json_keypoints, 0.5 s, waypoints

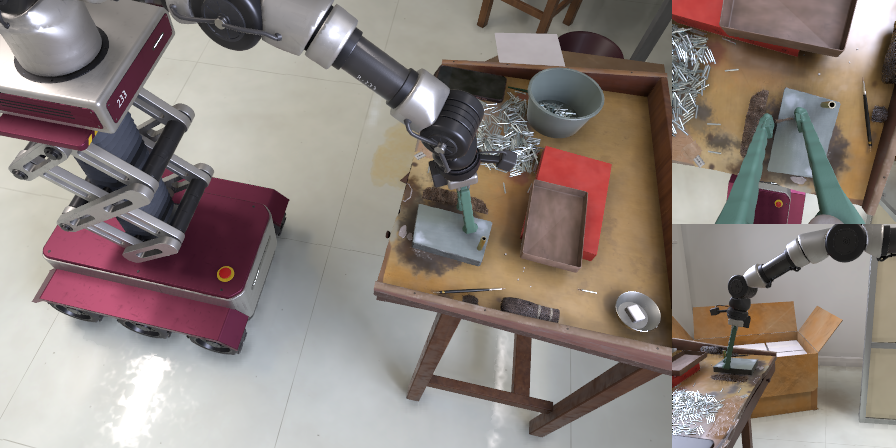R 819 -75 38, 26 9 -96, 33 -94 0, 33. Camera 716 -628 836, -14 51 -85, 97 23 -2
{"arm": {"points": [787.5, -86.3, 153.3, 810.2, -50.2, 38.0, 827.6, -100.5, 38.0]}}

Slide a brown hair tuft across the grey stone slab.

{"arm": {"points": [787.5, -85.5, 152.4, 812.3, -56.5, 37.0, 824.8, -92.6, 37.0]}}
